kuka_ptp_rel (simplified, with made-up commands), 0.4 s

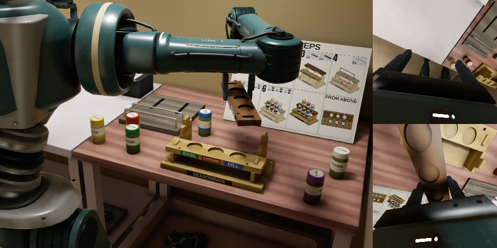R joints 75 90 -74 109 -90 91 5, 359 -461 1002, 0 0 -100, -24 97 0, 57. L joints 109 28 -94 88 -73 95 -120, 484 111 1119, 0 0 -100, 0 -100 0, 110. Torso joints 429. Base. Camera -719 -487 1446, 88 14 -45, 16 -99 2

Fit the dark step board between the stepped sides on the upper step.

R: PTP_REL {A1 -2.44, A2 1.25, A3 0.10, A4 8.76, A5 -0.64, A6 -2.35, A7 -22.84}
R: GRIP(47.8)
